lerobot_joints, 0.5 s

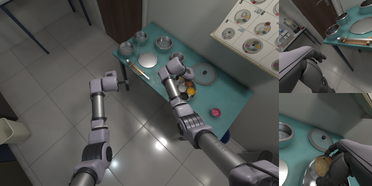R joints 28 2 54 -35 -86 97, 539 -399 890, 0 0 -100, -8 -100 0, 35, tips 15 12 125, 23 78 126, 5 45 63, -12 43 56, -28 40 51. L joints 26 -13 63 164 53 -172, 622 36 892, 0 1 -100, -100 -1 0, 96, tips 15 12 123, 26 -105 124, 5 -106 125, -16 -106 122, -40 -102 103. Torso joints 587. Base. Camera 214 -15 1674, 35 -9 -93, -26 -97 0
{"right_j1.pos": 27.8, "right_j2.pos": 2.1, "right_j3.pos": 54.4, "right_j4.pos": -35.1, "right_j5.pos": -85.9, "right_j6.pos": 97.5, "right_grip.pos": 36, "right_thumb_x.pos": 14.7, "right_thumb_y.pos": 11.9, "right_thumb_z.pos": 124.6, "right_index_x.pos": 23.3, "right_index_y.pos": 78.2, "right_index_z.pos": 125.5, "right_middle_x.pos": 5.0, "right_middle_y.pos": 44.9, "right_middle_z.pos": 62.7, "right_ring_x.pos": -11.8, "right_ring_y.pos": 42.7, "right_ring_z.pos": 55.8, "right_little_x.pos": -27.8, "right_little_y.pos": 40.2, "right_little_z.pos": 50.6, "left_j1.pos": 26.4, "left_j2.pos": -12.6, "left_j3.pos": 63.1, "left_j4.pos": 163.9, "left_j5.pos": 53.3, "left_j6.pos": -172.5, "left_grip.pos": 100, "left_thumb_x.pos": 15.0, "left_thumb_y.pos": 12.0, "left_thumb_z.pos": 123.1, "left_index_x.pos": 25.9, "left_index_y.pos": -105.4, "left_index_z.pos": 124.4, "left_middle_x.pos": 5.0, "left_middle_y.pos": -106.2, "left_middle_z.pos": 125.3, "left_ring_x.pos": -16.1, "left_ring_y.pos": -106.3, "left_ring_z.pos": 121.7, "left_little_x.pos": -39.7, "left_little_y.pos": -102.0, "left_little_z.pos": 103.2, "t1.pos": 587.3, "forward.pos": 0.0, "left.pos": 0.0, "turn_left.pos": 0.0}

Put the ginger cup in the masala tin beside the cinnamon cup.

{"right_j1.pos": 29.4, "right_j2.pos": 2.2, "right_j3.pos": 44.9, "right_j4.pos": -35.7, "right_j5.pos": -79.5, "right_j6.pos": 102.0, "right_grip.pos": 20, "right_thumb_x.pos": 16.8, "right_thumb_y.pos": 25.6, "right_thumb_z.pos": 123.5, "right_index_x.pos": 22.3, "right_index_y.pos": 64.7, "right_index_z.pos": 123.4, "right_middle_x.pos": 5.0, "right_middle_y.pos": 45.0, "right_middle_z.pos": 62.7, "right_ring_x.pos": -11.6, "right_ring_y.pos": 42.5, "right_ring_z.pos": 55.9, "right_little_x.pos": -27.5, "right_little_y.pos": 40.0, "right_little_z.pos": 50.8, "left_j1.pos": 26.4, "left_j2.pos": -12.6, "left_j3.pos": 63.1, "left_j4.pos": 163.9, "left_j5.pos": 53.3, "left_j6.pos": -172.5, "left_grip.pos": 100, "left_thumb_x.pos": 15.0, "left_thumb_y.pos": 12.0, "left_thumb_z.pos": 123.1, "left_index_x.pos": 25.9, "left_index_y.pos": -105.4, "left_index_z.pos": 124.4, "left_middle_x.pos": 5.0, "left_middle_y.pos": -106.2, "left_middle_z.pos": 125.3, "left_ring_x.pos": -16.1, "left_ring_y.pos": -106.3, "left_ring_z.pos": 121.7, "left_little_x.pos": -39.7, "left_little_y.pos": -102.0, "left_little_z.pos": 103.2, "t1.pos": 587.3, "forward.pos": -0.1, "left.pos": 0.0, "turn_left.pos": 0.0}
